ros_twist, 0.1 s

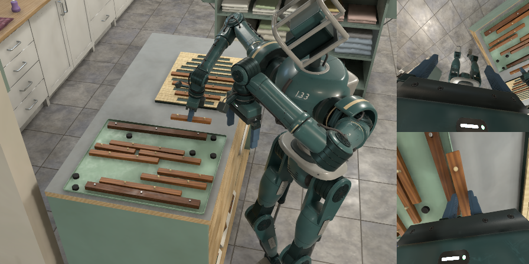R 264 -446 82, 15 -13 -98, -67 -74 0, 25. L 398 123 447, 0 0 -100, 0 -100 0, 110. Base. Camera 1015 972 1297, -38 -68 -63, -87 49 -1

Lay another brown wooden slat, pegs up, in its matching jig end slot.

right_twist: {linear: {x: -0.138, y: -0.187, z: -0.002}, angular: {x: -0.02, y: 0.02, z: -0.03}}
right_gripper: {position: 0.000}
left_twist: {linear: {x: 0.000, y: 0.000, z: 0.000}, angular: {x: 0.00, y: 0.00, z: 0.00}}
left_gripper: {position: 0.110}
cmd_vel: {linear: {x: 0.000, y: 0.000}, angular: {z: 0.00}}
